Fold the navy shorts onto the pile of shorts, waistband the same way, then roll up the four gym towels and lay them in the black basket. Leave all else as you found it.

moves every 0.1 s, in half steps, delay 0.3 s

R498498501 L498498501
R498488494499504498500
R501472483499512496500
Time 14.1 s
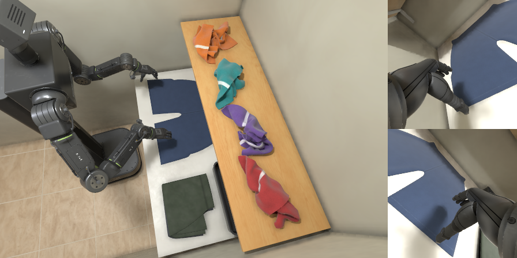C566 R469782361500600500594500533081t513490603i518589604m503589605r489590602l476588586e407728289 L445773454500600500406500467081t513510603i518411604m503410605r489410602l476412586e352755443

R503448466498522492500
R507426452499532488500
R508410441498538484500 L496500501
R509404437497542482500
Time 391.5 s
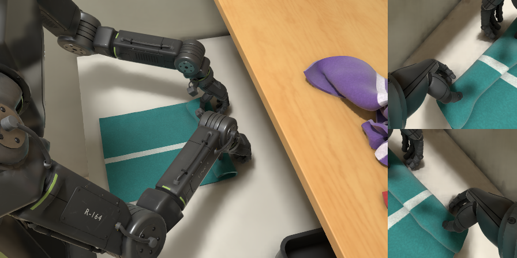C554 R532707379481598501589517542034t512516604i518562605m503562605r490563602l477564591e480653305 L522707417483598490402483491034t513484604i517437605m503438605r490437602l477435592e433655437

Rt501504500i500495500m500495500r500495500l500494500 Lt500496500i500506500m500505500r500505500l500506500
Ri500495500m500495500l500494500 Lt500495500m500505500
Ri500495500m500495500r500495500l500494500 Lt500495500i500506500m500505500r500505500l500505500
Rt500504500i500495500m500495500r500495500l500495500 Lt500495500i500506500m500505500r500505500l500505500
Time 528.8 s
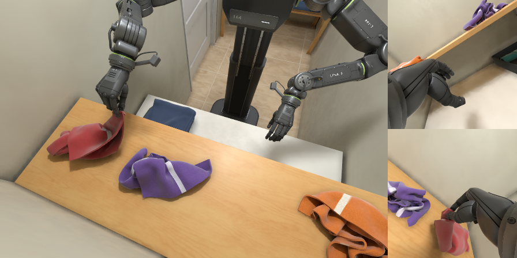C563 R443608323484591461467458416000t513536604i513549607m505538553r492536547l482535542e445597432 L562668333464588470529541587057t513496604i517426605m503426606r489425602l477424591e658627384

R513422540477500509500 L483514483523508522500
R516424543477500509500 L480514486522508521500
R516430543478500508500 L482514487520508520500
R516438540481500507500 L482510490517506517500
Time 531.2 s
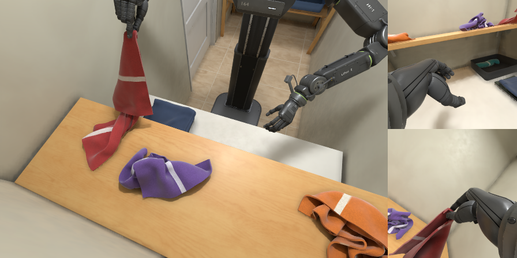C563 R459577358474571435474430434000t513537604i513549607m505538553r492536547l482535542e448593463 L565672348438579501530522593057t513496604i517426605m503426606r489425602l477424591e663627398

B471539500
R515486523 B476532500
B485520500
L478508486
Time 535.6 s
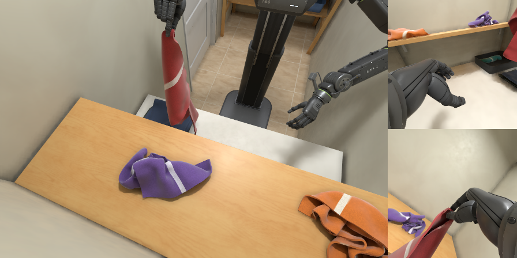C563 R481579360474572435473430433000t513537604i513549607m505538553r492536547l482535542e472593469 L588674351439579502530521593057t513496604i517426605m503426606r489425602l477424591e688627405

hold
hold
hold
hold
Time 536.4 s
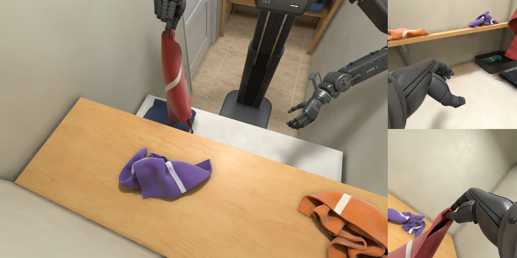C563 R481579360474572435473430433000t513537604i513549607m505538553r492536547l482535542e472593469 L588674351439579502530521593057t513496604i517426605m503426606r489425602l477424591e688627405

R543504499
R555506497
R564508499501496498500
R567512499
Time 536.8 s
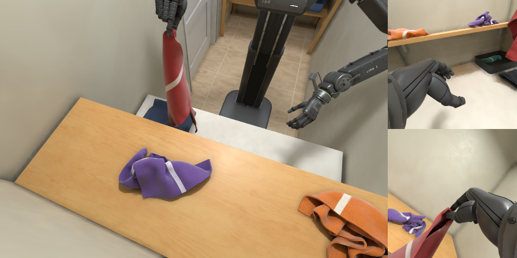C563 R483579360474572435474430433000t513537604i513549607m505538553r492536547l482535542e472593469 L588674351439579502530521593057t513496604i517426605m503426606r489425602l477424591e688627405

R567514499501496498500
R565518500
R565520500502496501500e513500475
R564522502502496501500
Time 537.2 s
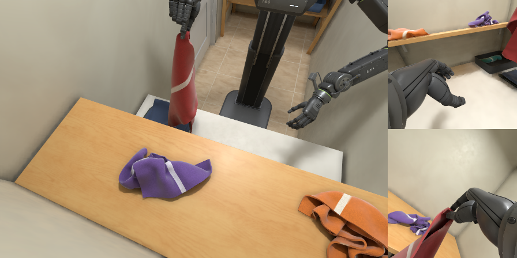C563 R492580359475572435474431433000t513537604i513549607m505538553r492536547l482535542e474593465 L588674351439579502530521593057t513496604i517426605m503426606r489425602l477424591e688627405

R562522500501494498500
R561524502
R561528502501496498500
R561528505503496500500
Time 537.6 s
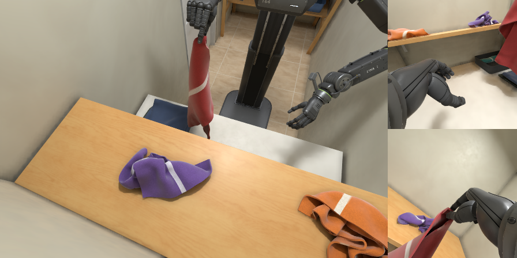C563 R502584359476572435476431432000t513537604i513549607m505538553r492536547l482535542e476594461 L588674351439579502530521593057t513496604i517426605m503426606r489425602l477424591e688627405

R559530505
R559532505503496500500
R556534505e518506476
R556536508501496498500e518508476
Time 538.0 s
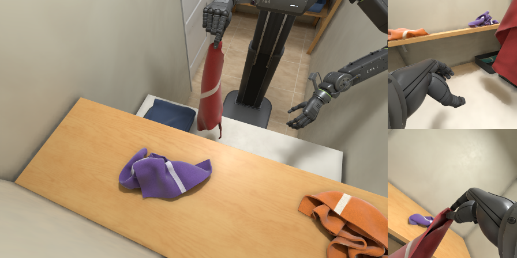C563 R512588358478573435477432431000t513537604i513549607m505538553r492536547l482535542e478595457 L588674351439579502530521593057t513496604i517426605m503426606r489425602l477424591e688627405

R553538508
R550540508503498500500
R546548507503496500500
R542552506504496498500
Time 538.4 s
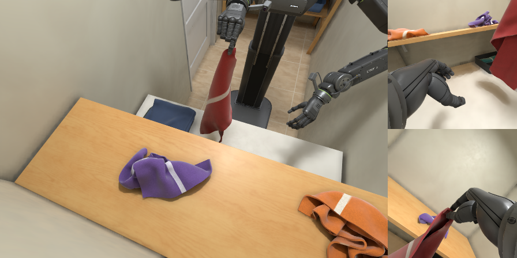C563 R521594358479574436478433430000t513537604i513549607m505538553r492536547l482535542e481597453 L588674351439579502530521593057t513496604i517426605m503426606r489425602l477424591e688628404

R535556506
R526558506
R520560507503500500500e506526492
R516562506
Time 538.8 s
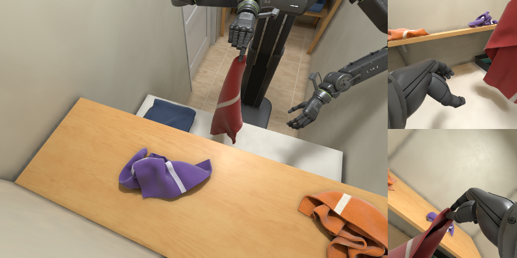C563 R529601359481575437479434428000t513537604i513549607m505538553r492536547l482535542e483600450 L588674351439579502530521593057t513496604i517426605m503426606r489425602l477424591e688627405

R512558505503500500500
R507554504
R505542504
R502532504
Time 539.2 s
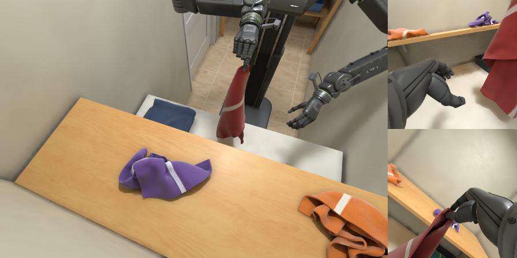C563 R533611359482576438479435427000t513537604i513549607m505538553r492536547l482535542e485604448 L588674351439579502530521593057t513496604i517426605m503426606r489425602l477424591e688627405

R502518504
hold
hold
R499500504
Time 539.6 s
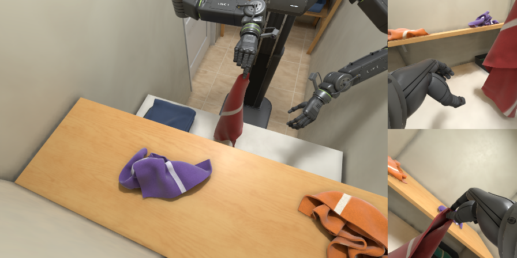C563 R534619359482576438479436427000t513537604i513549607m505538553r492536547l482535542e485609448 L588674351439579502530521593057t513496604i517426605m503426606r489425602l477424591e688627405

hold
hold
hold
hold
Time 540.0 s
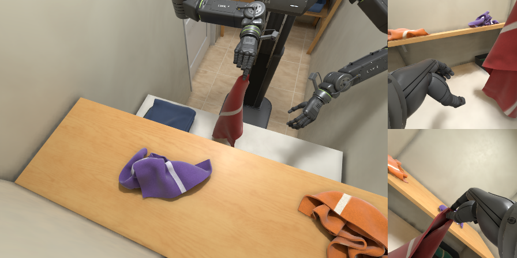C563 R535620359482576438479436427000t513537604i513549607m505538553r492536547l482535542e485609448 L588674351439579502530521593057t513496604i517426605m503426606r489425602l477424591e688627405

R497498503
hold
hold
R497498503
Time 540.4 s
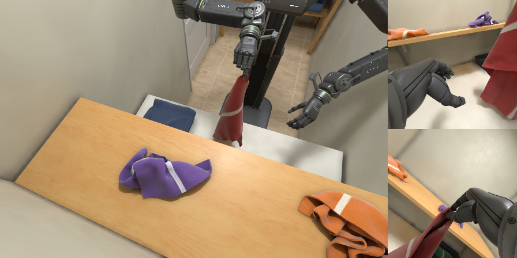C563 R534620360482576438479436427000t513537604i513549607m505538553r492536547l482535542e485609448 L588674351439579502530521593057t513496604i517426605m503426606r489425602l477424591e688627405

hold
hold
hold
Li500499500m500502499
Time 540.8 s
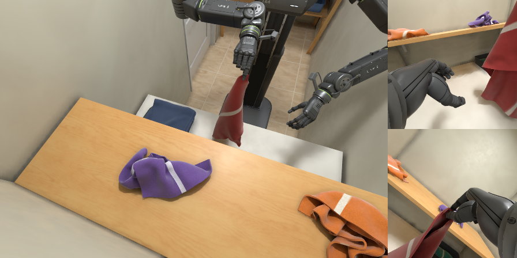C563 R534620359482576438479436427000t513537604i513549607m505538553r492536547l482535542e485609448 L588674351439579502530521593057t513496604i517426605m503426606r489425602l477424591e688627405

Lt500504501i499495501m500514494r500509499l500503501
Lt500510501i497489500m501531479r501527489l502521501
Lt500513499i496488498m502533465r502539469l505540487
Lt500510498i497491498m502520467r502530458l505539466
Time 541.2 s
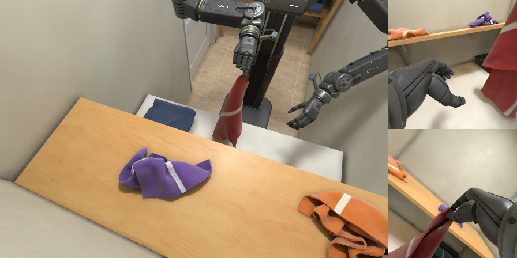C563 R534620359482576438479436427000t513537604i513549607m505538553r492536547l482535542e485609448 L588674351439579502530521593057t513496604i517426605m503427605r489425602l477424591e688627405

Lm501507481r502513466l504520461
Li499497499m500502493r501502483l501504474
Lm500501496l500499490
hold
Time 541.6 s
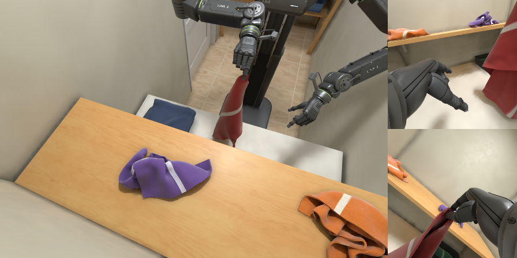C563 R534620359482576438479436427000t513537604i513549607m505538553r492536547l482535542e485609448 L588674351439579502530521593057t513508604i514414605m505462572r491465573l482464579e688627405

Ll500500498
Lm500500499
hold
Ll500499499
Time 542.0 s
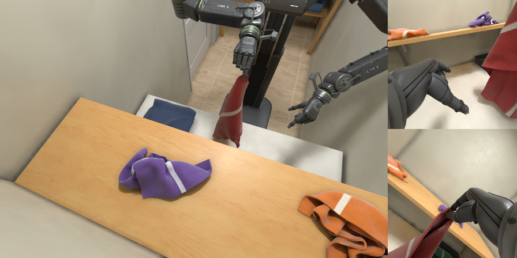C563 R534620359482576438479436427000t513537604i513549607m505538553r492536547l482535542e485609448 L588674351439579502530521593060t513510603i513411604m505464564r492467556l483468553e688627405

hold
hold
hold
hold
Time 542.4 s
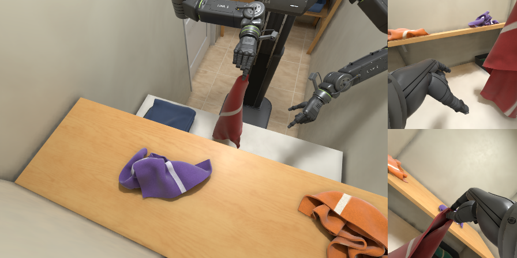C563 R534620359482576438479436427000t513537604i513549607m505538553r492536547l482535542e485609448 L588674351439579502530521593060t513510603i513411604m505464563r492467556l482468551e688627405

hold
hold
hold
hold
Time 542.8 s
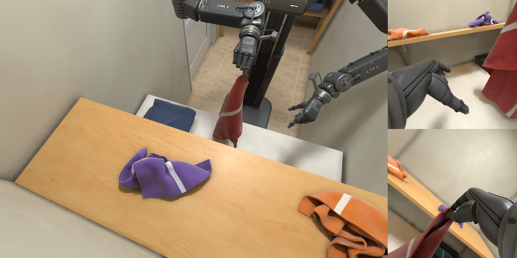C563 R534620359482576438479436427000t513537604i513549607m505538553r492536547l482535542e485609448 L588674351439579502530521593060t513510603i513411604m505464563r492467556l482467551e688627405

hold
hold
hold
hold
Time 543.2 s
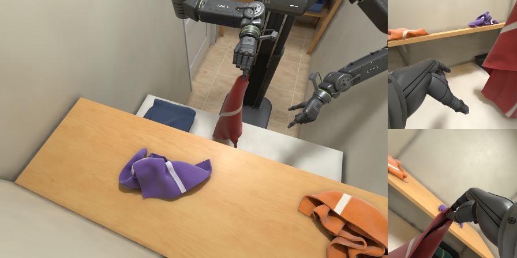C563 R534620359482576438479436427000t513537604i513549607m505538553r492536547l482535542e485609448 L588674351439579502530521593060t513510603i513411604m505464563r492467556l482467551e688627405

hold
hold
hold
hold
